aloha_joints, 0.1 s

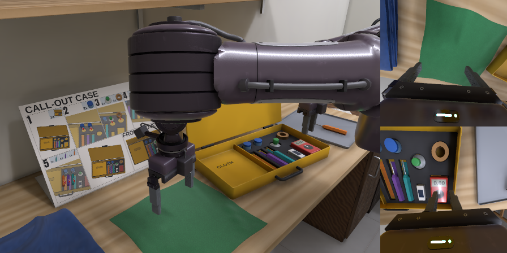R joints 83 88 -106 121 -70 -12 136, 324 -373 870, 0 0 -100, -26 -97 0, 29. L joints 97 52 -113 105 -72 0 143, 453 244 906, 0 0 -100, 0 -100 0, 110. Torso joints 761. Base. Camera 81 684 1365, 53 -72 -44, -80 -59 0
[1.693, 0.904, -1.969, 1.837, -1.258, -0.005, 2.489, 1.00, 1.447, 1.536, -1.849, 2.111, -1.219, -0.205, 2.371, 0.26, 0.761, 0.000, 0.000, 0.000]

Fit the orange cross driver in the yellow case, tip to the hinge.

[1.692, 0.903, -1.969, 1.837, -1.258, -0.005, 2.489, 1.00, 1.429, 1.687, -1.818, 2.040, -1.208, -0.159, 2.109, 0.26, 0.761, 0.000, 0.000, 0.000]
